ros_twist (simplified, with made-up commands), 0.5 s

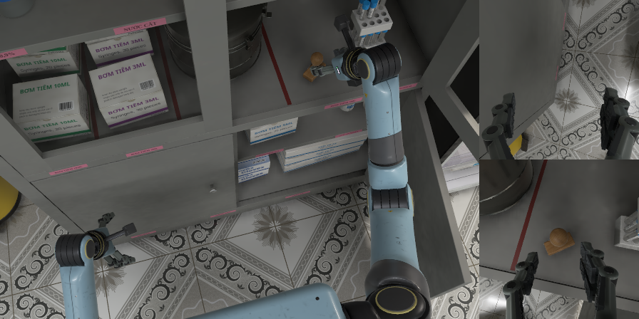R 698 -347 786, 60 14 -79, 23 -97 0, 58. L 491 250 515, 29 -26 -92, -96 -11 -27, 104. Camera 82 20 1787, 39 -9 -91, -26 -97 -1

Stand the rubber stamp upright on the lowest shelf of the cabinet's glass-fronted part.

right_twist: {linear: {x: -0.130, y: -0.041, z: 0.109}, angular: {x: 0.03, y: -0.09, z: 0.02}}
right_gripper: {position: 0.058}
left_twist: {linear: {x: 0.000, y: 0.000, z: 0.000}, angular: {x: 0.00, y: 0.00, z: 0.00}}
left_gripper: {position: 0.104}
